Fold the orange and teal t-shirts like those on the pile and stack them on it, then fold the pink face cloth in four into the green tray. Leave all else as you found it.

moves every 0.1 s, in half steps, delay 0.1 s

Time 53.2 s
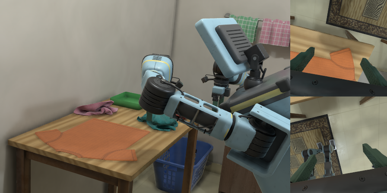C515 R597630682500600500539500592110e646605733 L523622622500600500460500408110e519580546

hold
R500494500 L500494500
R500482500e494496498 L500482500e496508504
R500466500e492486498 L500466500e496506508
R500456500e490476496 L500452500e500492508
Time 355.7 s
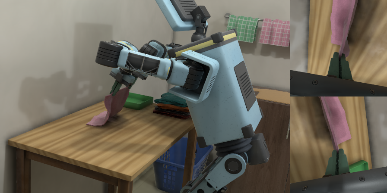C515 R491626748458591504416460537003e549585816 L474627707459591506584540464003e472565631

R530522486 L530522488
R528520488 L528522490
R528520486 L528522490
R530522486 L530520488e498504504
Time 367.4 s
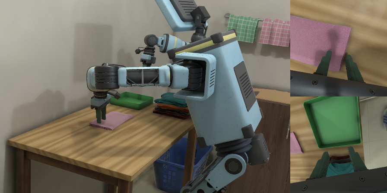C515 R510623816493598484539518590046e590582835 L462659702507599514461516409034e472585620

L498512500
L498526500
R500500500 L500534500
L500530502
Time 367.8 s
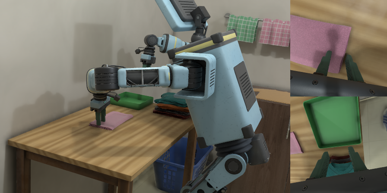C515 R510623816493598484539518590046e590582835 L461663702507599514461516409034e472588621

L500518502
L500506500
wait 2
L500504500
L500506500
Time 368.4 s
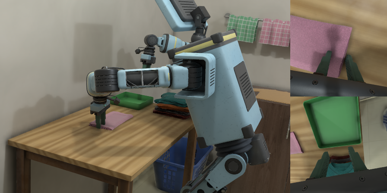C515 R510623816493598484539518590046e590582835 L462665702507599514461516409034e472589621

hold
hold
L500504500500500500495
L500504502500500500490
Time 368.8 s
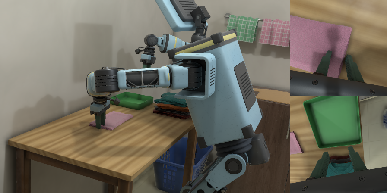C515 R510623816493598484539518590046e590582835 L462666702506599515461516409030e472589621

L502504502
L502504502498500500497
L502504504
L502504504500500500496
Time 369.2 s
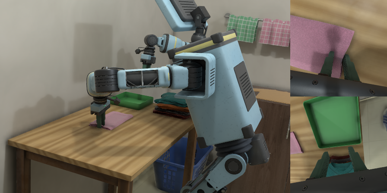C515 R510623816493598484539518590046e590582835 L462666703506599514461516409023e472589622

L502504504
L502506502500502500495
L502506504
L502506502498500500496
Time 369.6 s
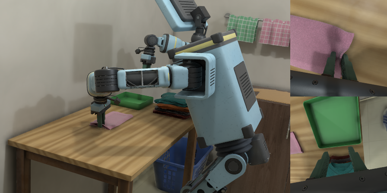C515 R510623816493598484539518590046e590582835 L462666704506599515460516410015e472589622

L504506504
L502508502
hold
hold
hold
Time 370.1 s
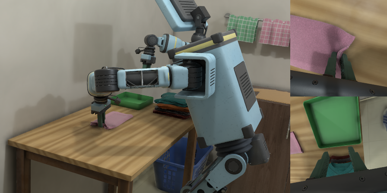C515 R510623816493598484539518590046e590582835 L462666704506599514461516409012e472589623

hold
L500500500500500500500
hold
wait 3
L500504500500500500494
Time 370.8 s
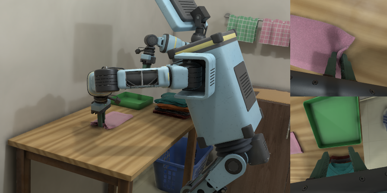C515 R510623816493598484539518590046e590582835 L462665704506599514461516409012e472589623

L500504500500500500494
hold
hold
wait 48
L502492502498500500500
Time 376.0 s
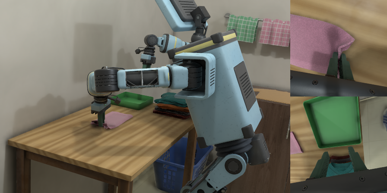C515 R510623816493598484539518590046e590582835 L462665704506599515461516410006e472589623

L502482506
L504476508496500500490
L504474508496500502500
L506472512496500502500
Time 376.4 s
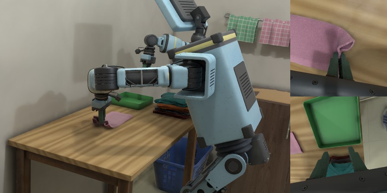C515 R510623816493598484539518590046e590582835 L463661706505599512460513409005e471587625

L506474516496500502500
L506476520496500502500
L506476520494500502500
L508476518494500502500
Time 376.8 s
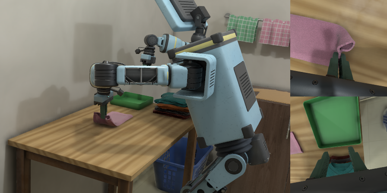C515 R510623816493598484539518590046e590582835 L464655709504600509460510409005e471584629

L508476518494500502500
L508478522492500504500
L510482528490500504500
L512484528490500504500
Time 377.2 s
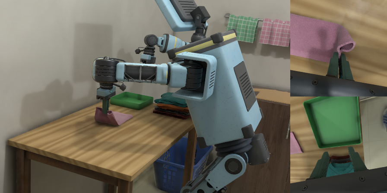C515 R510623816493598484539518590046e590582835 L466651714502600503460503408005e470581636

L512484528490500504500
L512482528490500504500
L512484528490500506500
L512490530490500506500
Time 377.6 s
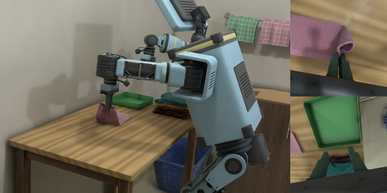C515 R510623816493598484539518590046e590582835 L469647720498600496460495408005e471578646

L512496530490500504500
L512496530490500504500
L512496530490500504500
L514496530490500504500e514488554
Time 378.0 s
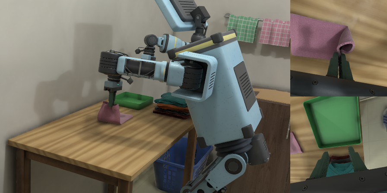C515 R510623816493598484539518590046e590582835 L471646727495599488460487409005e473577657

L514498530490500504500
L512504530490500506500
L512510528490502506500
L512510528490502504500
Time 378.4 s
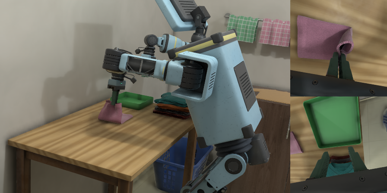C515 R510623816493598484539518590046e590581835 L474647733491598481461479411005e476576668

L512510528490502504500
L512512528490502504500
L512512526490502504500
L510512524492502504500
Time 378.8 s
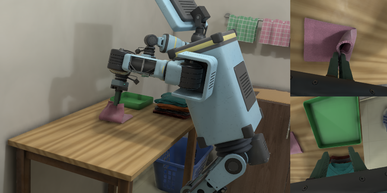C515 R510623816493598484539518590046e590581835 L477649739489596474460472413005e481578678

L506514518494502502500
L506514516494500502500
L506516516494500502500
L508516516494502502500
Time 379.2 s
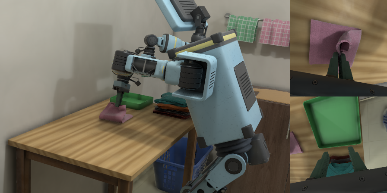C515 R510623816493598484539518590046e590581835 L478652743487594470460467414005e485581685

L506514514494502502500
L506514516494502502500
L506514514494502502500
L504510508
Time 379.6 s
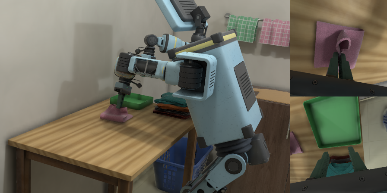C515 R510623816493598484539518590046e590581835 L480655747485593466459463416005e490584691

hold
hold
hold
hold
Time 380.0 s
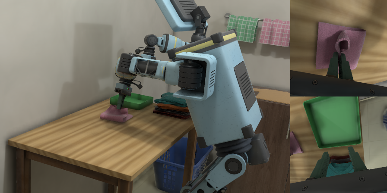C515 R510623816493598484539518590046e590581835 L480656747485593466459463417005e490584691

hold
Le498516498
Le498526496
L500502500
L502504506
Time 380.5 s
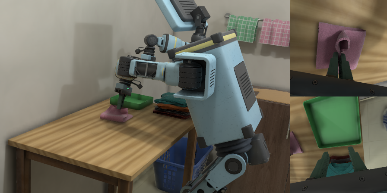C515 R510623816493598484539518590046e590581835 L480656747485593466459463417005e490587690

L506510510
L506510510498500502500
L506508510
L506508510
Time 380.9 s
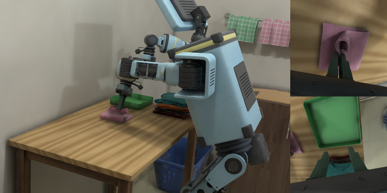C515 R510623816493598484539518590046e590581835 L481658749484592465460462417005e492589693

L506508510
L506508508
L504508508
hold
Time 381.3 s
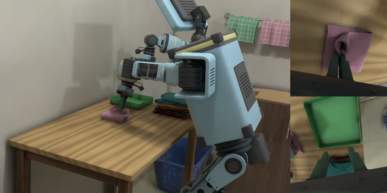C515 R510623816493598484539518590046e590581835 L482659751484592465460462417005e495590695

hold
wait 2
L504498500500502498500
L508498500
L510498500500504498500
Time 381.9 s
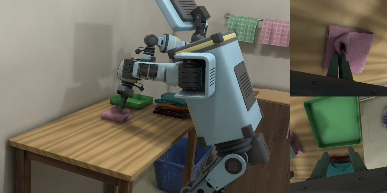C515 R510623816493598484539518590046e590581835 L483659751485593466459462417005e495590695

L508498500500504498500
L504498500
hold
hold
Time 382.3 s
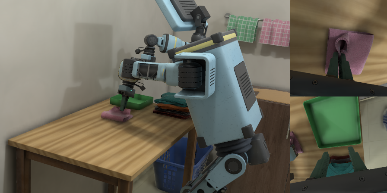C515 R510623816493598484539518590046e590581835 L484659751485593466457463418005e494590695

L502500500502502500510
L502500502502502498507
hold
L500500504500500500506
L502500504502500500500
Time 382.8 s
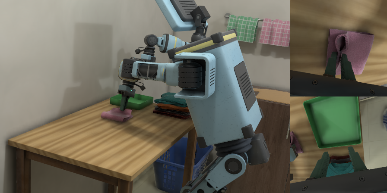C515 R510623816493598484539518590046e590581835 L484659752486593467456464418013e494590695

L502500504
L504500508504500498500
L506500514508500496503
L508500518510500496500
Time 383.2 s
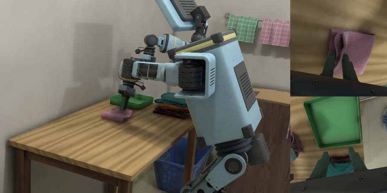C515 R510623816493598484539518590046e590581835 L485659753486594470456467417021e494590694

L508500518510498496500
L508500518510500496500
L506496516510500496504
L504480510512500494500
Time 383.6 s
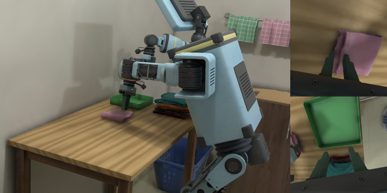C515 R510623816493598484539518590046e590581835 L487659757490597477455474415025e494590694

L500464504514500494500
L500458502516500494500
L500458502518500492505
L500456502518500492500
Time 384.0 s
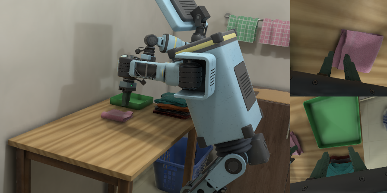C515 R510623816493598484539518590046e590581835 L487651758494599487454486412030e487586687

L500460500516500492500
L500476500
L500492500
L502500502500500500500
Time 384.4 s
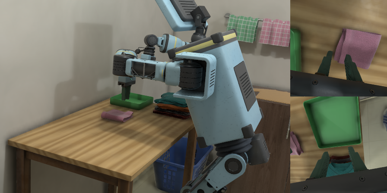C515 R510623816493598484539518590046e591581835 L487645758498600496453496412030e484583683

hold
R498502496 L498498494500498500500
R488506474504500498500 L488490462502492500500
R478512452506500496503 L478480428502486500503
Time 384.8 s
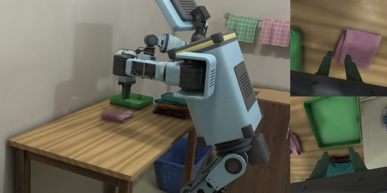C515 R510623815493598484539517590046e589582835 L487644757498600497455496411030e482583680

R472516440508500496500 L472476408502484500500
R472516440510500496500 L474474406502482498500
R474516442508500496500 L476474410502482498500
R474516442508500498500 L476474410500482500500e474480406
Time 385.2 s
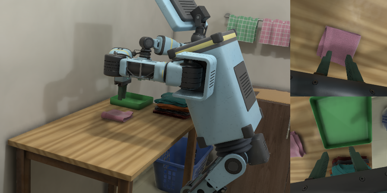C515 R504627802496599491540510591049e578583832 L481639738499600499466499406033e473580659

R474516442508500498500e448500482 L476476410500482500500e482480408
R474516440508500496500e444496478 L474474410500482498503e488484406
R472514440508500496500 L474472410502482498500e494486406
R474518440508500496500 L476478408500484500500e500488406
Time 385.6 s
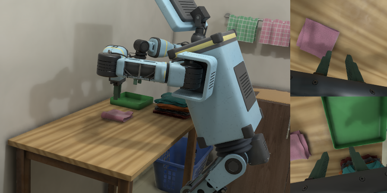C515 R499630790499600497540503592049e566583828 L476633719500600500479500402036e470576639

R472516436508500496500 L478476408500482500500
R470520430508500496500 L480478406500478500500
R468522426510500496500 L480480404500476500500
R466522426510500496500 L480478402500476500503
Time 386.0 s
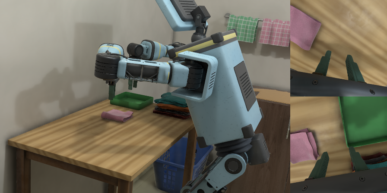C515 R493634775502600504540496592049e552584818 L471628698499600500494500400036e473575618

R468522426510500496500 L482480404498478498500
R468522426510500496500 L482480404498478498500
R468520426508500496500e440502432 L482478404500476500500e540492416
R468520426508500496500e444500428 L482478404500476500500e544492418
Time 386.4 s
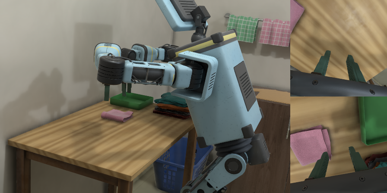C515 R486639759506599512540487591049e538586804 L467624677500600500512500401039e480574598

R468520426510500496500 L482480404498478500500e546496426
R468522426510500496500 L480480404498478500500
R468520428510500496500 L482480404500478500500
R470520432510500496500 L484480410500478500500
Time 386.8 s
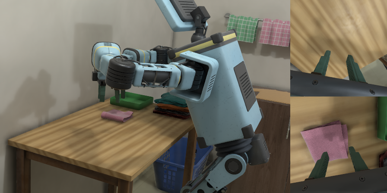C515 R479643743509598519539479590049e527587786 L463619656500600500529500404039e491574582

R480524450 L490488444498486500500
R488530474504498500500 L496496482
R492532488504500500500
R494530490504500498500 L500500504500500500500
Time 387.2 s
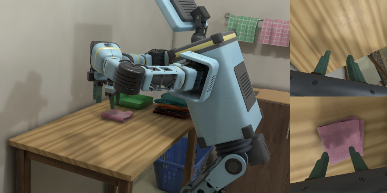C515 R475649734510597524539474589049e524590775 L461617646500600500536500407039e495575578

R496518490
L500500498
hold
hold
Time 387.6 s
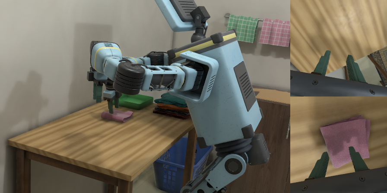C515 R474652732511596525538472588049e523592773 L461617646500600500537500407039e495575578

hold
hold
R500510500
R502522500
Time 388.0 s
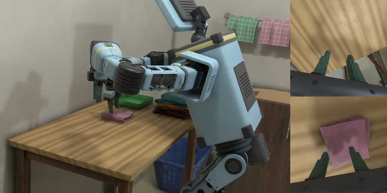C515 R474653732511596525538473588049e523592773 L461617646500600500537500407039e495575578

R502528500
R500526500
R500524498e500506494
R502526498
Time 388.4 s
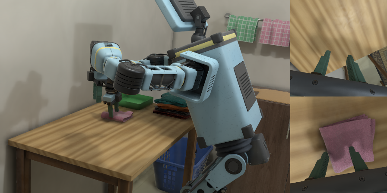C515 R474659732511596525538473588049e523595772 L461617647500600500537500407039e495574578

R500526500
R500524500
R500512500
hold
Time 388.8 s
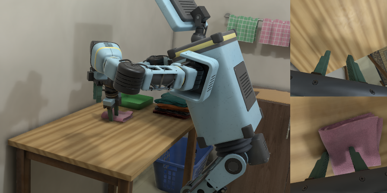C515 R474663732511596525539473588049e524597771 L461617647500600500537500407039e495574578

hold
R500504500
R500506500
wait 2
R500504502500500500496
R502504502500500500490
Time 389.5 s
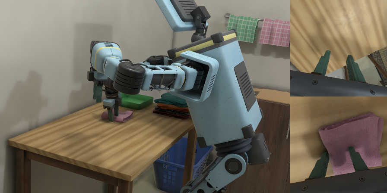C515 R474663732511596525539473588045e524597771 L461617647500600500537500407039e495574578

R502504502
R502502502500500500497
hold
R502502502500500500496
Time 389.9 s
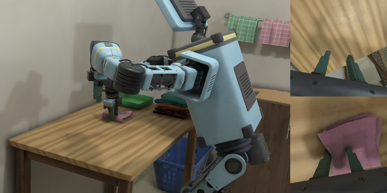C515 R474663732511596525539473588037e524597772 L461617647500600500537500407039e495574578

R502504504
R502504504500500498494
hold
R500504502500500500495
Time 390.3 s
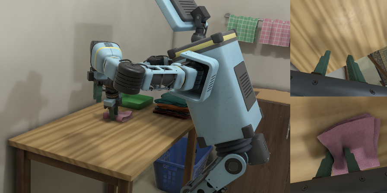C515 R475663733511596526538472588029e524597772 L461617646500600500537500407039e495574578

R502504502
R502504502498500500493
R502504504
hold
